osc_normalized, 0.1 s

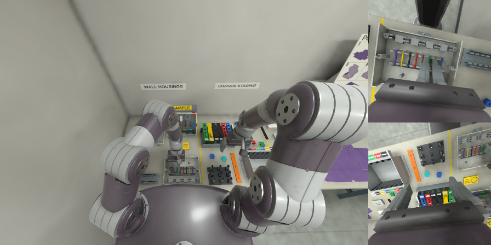R 321 -239 255, 0 0 -100, 0 100 0, 94. L 292 40 63, -43 -1 -90, -3 100 0, 9. Base. Head 0 52. Camera 18 -1 846, 62 0 -78, 0 -100 0

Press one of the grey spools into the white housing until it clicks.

[0.000, 0.000, 0.000, 0.000, 0.000, 0.000, -1.00, 0.000, 0.001, 0.044, 0.000, 0.000, 0.000, 0.80, 0.000, 0.000, 0.000, 0.000, 0.000]
